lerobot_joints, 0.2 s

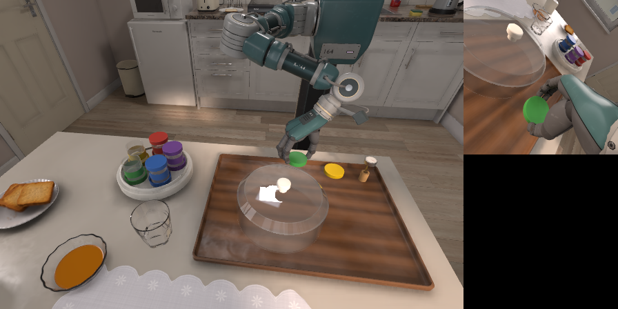R joints 93 31 -107 103 66 -105 142, 530 -136 79, 0 -1 -100, 34 -94 1, 52, tips 15 12 125, 24 79 125, 6 79 125, -10 42 56, -22 41 51. Torso joints 600. Base. Camera 1086 -240 529, -76 -12 -63, -14 99 -2
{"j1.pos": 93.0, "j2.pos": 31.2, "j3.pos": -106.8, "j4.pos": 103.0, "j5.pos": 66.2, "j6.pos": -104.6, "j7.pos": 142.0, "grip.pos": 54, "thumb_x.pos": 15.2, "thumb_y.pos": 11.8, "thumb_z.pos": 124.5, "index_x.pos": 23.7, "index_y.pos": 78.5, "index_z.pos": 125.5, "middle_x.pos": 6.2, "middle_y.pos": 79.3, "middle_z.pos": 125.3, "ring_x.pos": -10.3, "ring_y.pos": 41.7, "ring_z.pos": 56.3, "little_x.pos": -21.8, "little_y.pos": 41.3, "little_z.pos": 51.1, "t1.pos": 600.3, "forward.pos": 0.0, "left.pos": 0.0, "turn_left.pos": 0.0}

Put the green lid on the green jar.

{"j1.pos": 99.1, "j2.pos": 37.6, "j3.pos": -108.9, "j4.pos": 105.2, "j5.pos": 66.9, "j6.pos": -102.1, "j7.pos": 134.4, "grip.pos": 39, "thumb_x.pos": 16.2, "thumb_y.pos": 23.3, "thumb_z.pos": 123.6, "index_x.pos": 22.9, "index_y.pos": 72.5, "index_z.pos": 125.3, "middle_x.pos": 6.3, "middle_y.pos": 73.0, "middle_z.pos": 124.2, "ring_x.pos": -10.3, "ring_y.pos": 43.7, "ring_z.pos": 55.3, "little_x.pos": -21.1, "little_y.pos": 40.7, "little_z.pos": 51.4, "t1.pos": 600.0, "forward.pos": 0.0, "left.pos": 0.0, "turn_left.pos": 0.0}
